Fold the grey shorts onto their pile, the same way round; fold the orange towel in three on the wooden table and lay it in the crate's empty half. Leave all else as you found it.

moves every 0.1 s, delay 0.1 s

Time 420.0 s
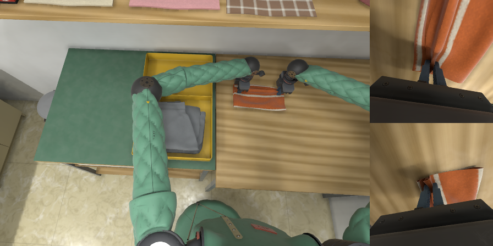C569 R626762391500600500493500400018e700666296 L572762395499600499493499400010e459677345

hold
R500501499500500500497
hold
R499501498500500500508 L499503499500500500507
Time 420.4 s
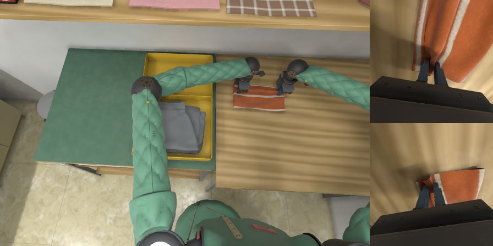C569 R626762391500600500493500400013e700666296 L571762395499600499493499400014e459677345

R499502498
L499502499
hold
R500502499499500500508 L498502499500500499508
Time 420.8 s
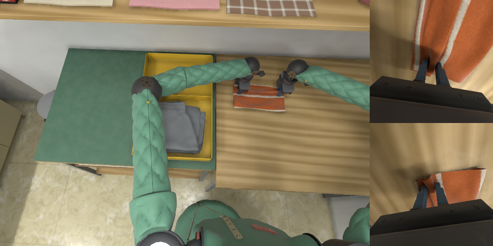C569 R626762391500600500493500400021e700666296 L572762395499600499493499400021e459677345

hold
R499502499500500499507 L499503499500500500507
hold
R499501499500500500508 L499502499500500500508
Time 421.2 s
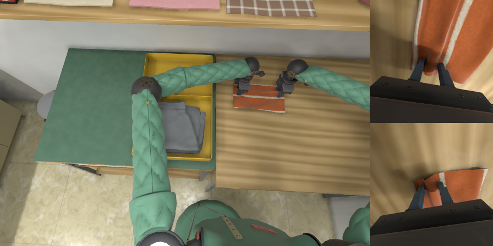C569 R626762391501600499493499400035e699666296 L572762395500600499493499400035e459677345

hold
R499502499500500500508 L499502499500500500508
hold
R499502499500500500508 L498502499499500500508
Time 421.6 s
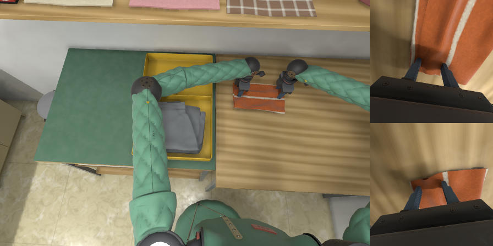C569 R626762391501600499493499400050e699666296 L572762395499600500493499400050e459677345

hold
hold
hold
R499498499 L499499500
R499494499499500501497 L499496500
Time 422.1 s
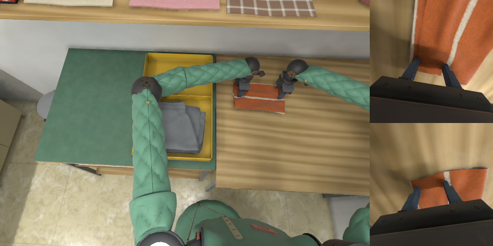C569 R626762391501600499493499400057e699666296 L572761395499600499493499400057e459677345

R499491499 L498493500499499499497
R499489500 L498490500
R499490502500501500500 L499490503
R499492505499502500500 L499492506499500500500
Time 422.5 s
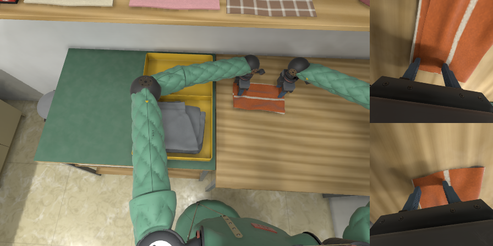C569 R626759392500600499493499400054e700665296 L571759396500600498494498400055e458676345

R500495508 L500496509
R500498510499501500496 L500498511499500500496
R499500510499501500500 L500500512499500500500
R499502509499501500500 L499502511499500500500
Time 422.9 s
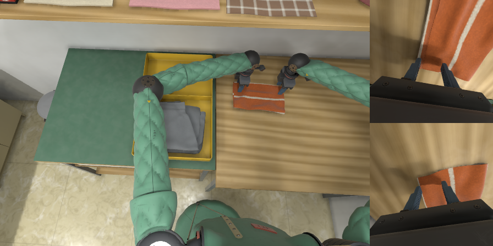C569 R626758395499600497491497400050e698665298 L572758400500600496494496400051e461676345

R500504504 L499504506e514506501
R500504500 L499504501
R499504499 L500504498
R499504499 L500504498
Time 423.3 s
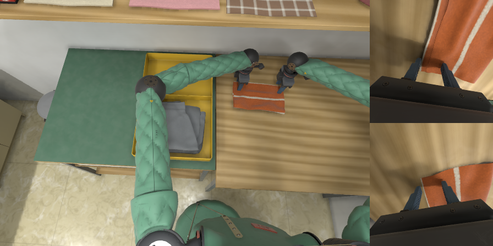C569 R626760397499600496490496401050e696666300 L572760403500600495494495400051e463677345

L499502499
hold
L499499499
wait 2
R499500499 L499500500
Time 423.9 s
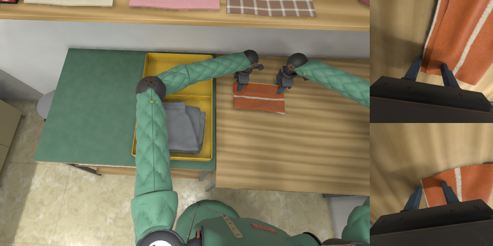C569 R626761397499600496490496401050e696667300 L572761403500600495494495400051e463678345

R499501499 L499502500
R499502499 L499502500
R499502499 L499503499
R499502499
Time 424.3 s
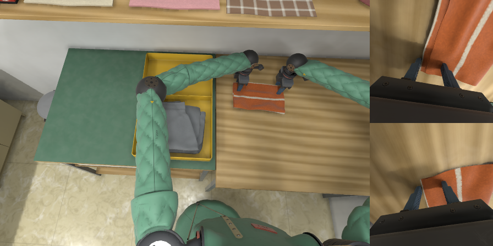C569 R626762397499600496490496401050e696667300 L572762403500600496494496400051e463678345

hold
R499502499
R499502499500500500494 L499502499499500500490
R499502498 L499502498499500500490
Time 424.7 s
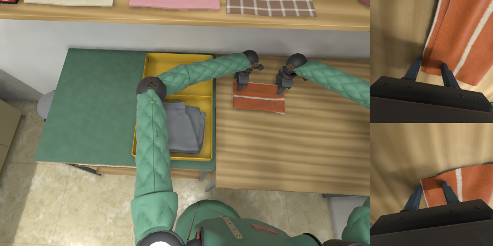C569 R626762397499600496490496401050e695667300 L572762403500600496494496400051e464678345

R499502496500500500487 L499502496500500499490
R499502495 L499502495500500499496
R499501495501500500490 L499502495500500500495
R499501495 L499502494
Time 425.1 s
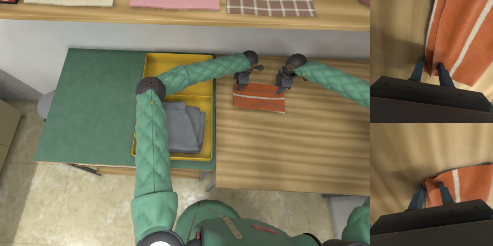C569 R626762397500600495491495401037e696667300 L572762403500600496494496400035e463678345

R499502495501500500497 L499502494499500500490
R499502495 L498501495
R499501495500500500492 L498501495500500500490
R499501494 L499502495500500500490
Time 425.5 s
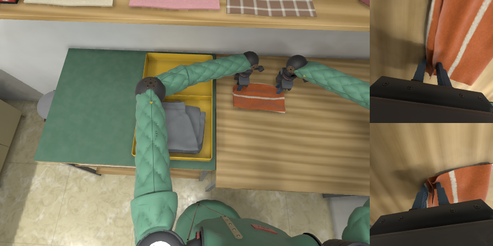C569 R626762395500600496491496401024e697667299 L572762401500600495494495400027e462678345

R499502495500501500494 L499502495500500499493
R500502495 L499502494
R500501494500500500494 L498502495500500500491
L498502496
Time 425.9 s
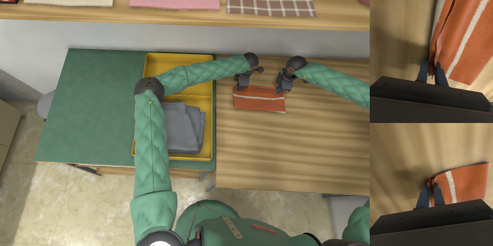C569 R626762394500600496490496401012e697667298 L572762399500600496494496400014e461678345

R500502497 L499502497499500500493
L499502498499500500493
L498502498500500500494
L498502498500500499494
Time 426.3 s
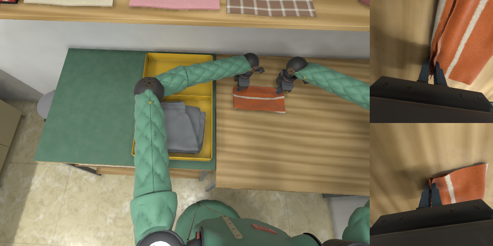C569 R626762393500600496490496401004e698667298 L572762399500600495494495400012e461678345

L499502498499500499494
L499502498499500500500
R500501498
hold
